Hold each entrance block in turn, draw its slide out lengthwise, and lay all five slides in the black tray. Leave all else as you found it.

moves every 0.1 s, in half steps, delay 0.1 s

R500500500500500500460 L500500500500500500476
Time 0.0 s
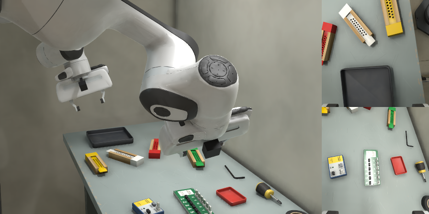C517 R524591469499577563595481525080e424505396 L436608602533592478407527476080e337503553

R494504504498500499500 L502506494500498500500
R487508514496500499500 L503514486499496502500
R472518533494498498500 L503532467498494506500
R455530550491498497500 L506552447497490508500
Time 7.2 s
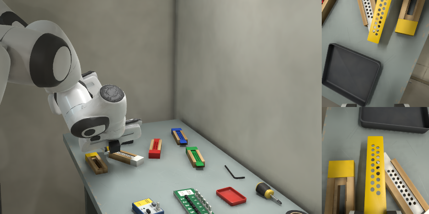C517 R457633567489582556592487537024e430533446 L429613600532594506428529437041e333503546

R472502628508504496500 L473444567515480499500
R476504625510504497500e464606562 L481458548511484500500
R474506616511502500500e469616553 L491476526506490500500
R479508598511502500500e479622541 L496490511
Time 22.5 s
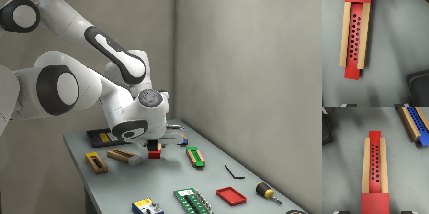C517 R495636578503578563600500495056e430556460 L487633616510596474401510496040e386525582

L548512478485514514500
L525508490489508509500
L510502495
hold
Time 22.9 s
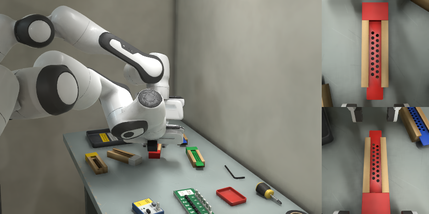C517 R494636578503578563600500495056e430556460 L496635612498593464400500505040e396538585

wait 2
L499500502500500500500
hold
L500500500
hold
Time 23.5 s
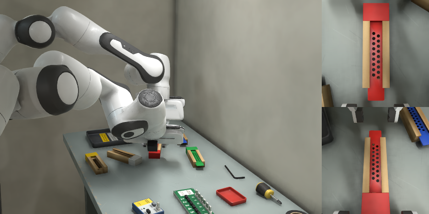C517 R494636578503578563600500495056e430556460 L496635612498593464400500505040e396538586

hold
R500512506 L500510500
R500524513 L500524500
R500536513 L498534499
R501534509 L498534499
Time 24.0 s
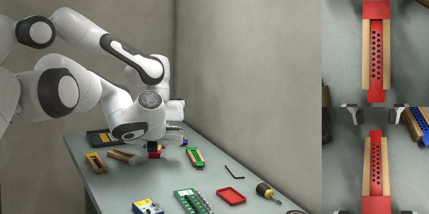C517 R494638579503578563600500495056e431559461 L496638612498593464400500505040e397539586

R500526506 L500526500
R501520504500500500460 L500520500500500500460
R500510500501500498460 L500510500
R501506498501500498460 L500506500
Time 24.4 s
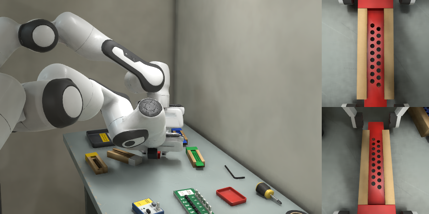C517 R494644581503578563600500495056e432565462 L496644611498593464400500505040e398542587

R500502500500500500500
hold
R500500500500500500460
hold
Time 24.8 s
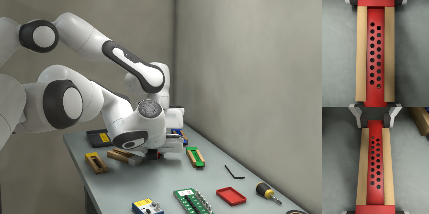C517 R495645581503578563600500495039e432565462 L496644611498593464400500505024e398542587

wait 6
L501502509
L502502520
R500500500500498500500 L501502534
L501500545
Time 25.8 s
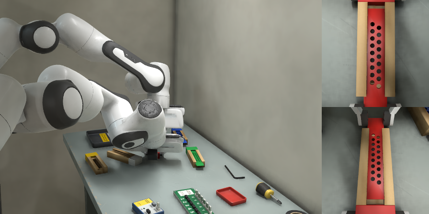C517 R494645581504578563600500495039e432565462 L496644613498593464400500505024e399543588

L502500556
L504500563
L503500565500498500500
L504500563
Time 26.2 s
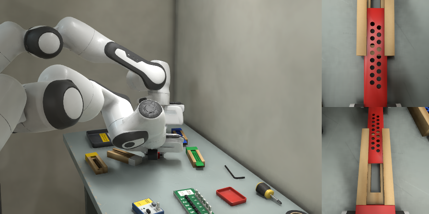C517 R494645581503577563600500495039e432565462 L497644625498593464400500505024e400549592

L502500556
L503502546
L502502530
R501502498500500500516 L500500517
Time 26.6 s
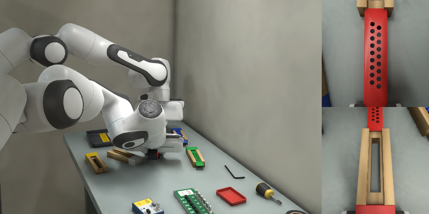C517 R494645581503578563600500495039e432565462 L497644637498593464400500505024e401557596

L501496509
L501496504
hold
R500500500
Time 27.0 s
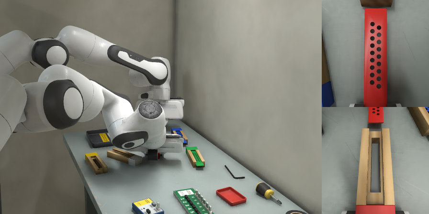C517 R494645581503577563600500495043e432565462 L497644639498593464400500505024e401559597

L500498500
hold
hold
hold
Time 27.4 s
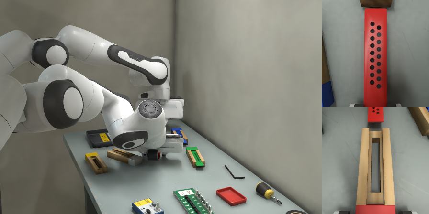C517 R494645581503578563600500495055e432565462 L497644639498593464400500505024e401559597

R501492498 L500494500
R501484496500500500484 L498484499501500498500
R502468494 L492470499506496496500
R506456487 L481462500510490491500
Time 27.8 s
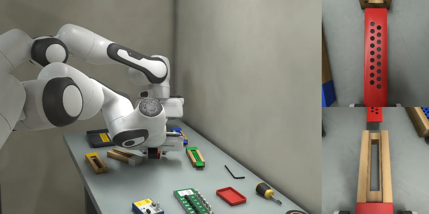C517 R495643580503578563600500495055e432563462 L497641639499594465400501504024e400557597

R526452473497496497500 L461464495515484486500
R550460460495492496500 L443474495518480485500
R572476451497490497500 L422484492517476489500
R589492446499490497500 L403494492511474493500
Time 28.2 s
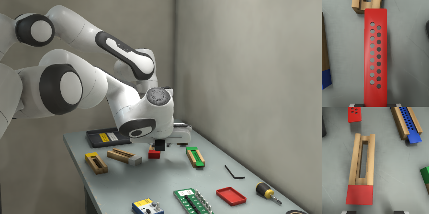C517 R502634574502579562600498499039e433555458 L487635639513596476401511491024e392538592

R594504444501488498500 L392502488502474501500
R597508445504488499500 L392510488493476508500
R587508450505488504500 L405512488487480512500
R572506457506488506500 L423512490484484516500
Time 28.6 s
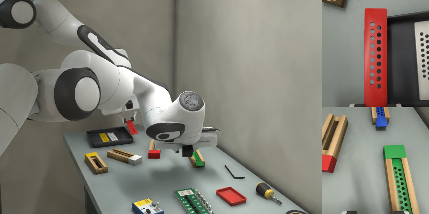C517 R523634562498578563600496508039e444556453 L464635637517596480405511472024e379522585

R553500470509490505500 L448510492487490514500
R533500480507494505500 L470506496490494509500
R514500490 L486504497494498506500
R505498498502500501500
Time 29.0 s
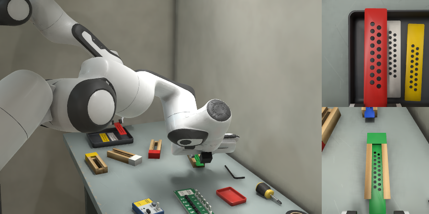C517 R533635556491575566599500515039e453559449 L454637635512596473407501464024e375519584

L500502500
hold
hold
L500508500
L500516500
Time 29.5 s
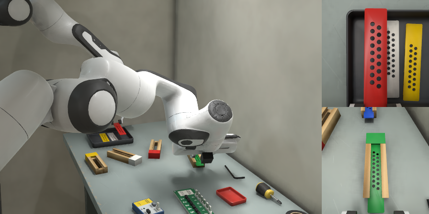C517 R533635556490574566599500515039e454559449 L454637635511595472407500464024e376520585

L500526500
L500530500
L500528500
L500520500500500500510
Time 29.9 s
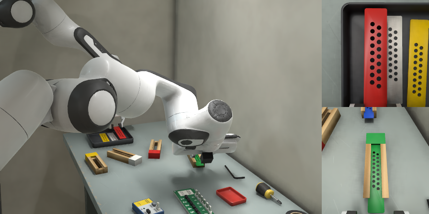C517 R533635556491574566599500515039e454559449 L454642635511595472407500464024e378522586

L500512500500500500506
L500508500
hold
hold
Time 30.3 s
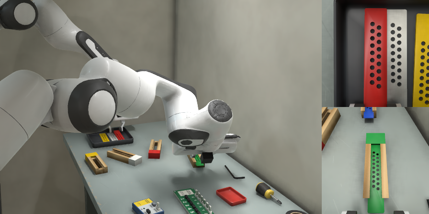C517 R533635556491574566599500515039e454559449 L454645635510595472407500464024e379523588

hold
hold
L503492499
L503482499500500500526
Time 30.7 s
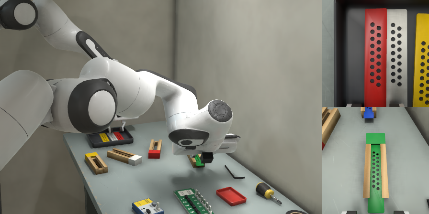C517 R533635556491574566599500515039e454559449 L454645635510595472407500464030e379523588

L505464498501500498500
L513452494504500495500
L540452476513502488500
L570464457519504481500
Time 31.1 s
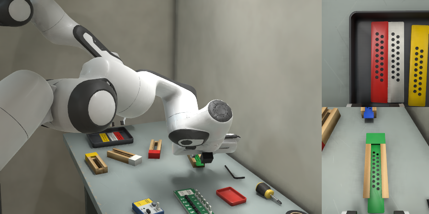C517 R533635556491574566599500515039e454559449 L457637634514596475407504464034e376520585

L591478445518506479500
R500500500 L600488444515506482500
L604496439509506486500
L605500435502506488500
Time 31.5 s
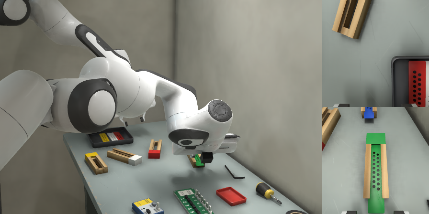C517 R533635556490574566599500515039e454559449 L477632623526595486407521470056e379519579

L603502436498508493500
L603506436494508498500
L603508436491510501500e553552506
L601510440488510504500e556562509
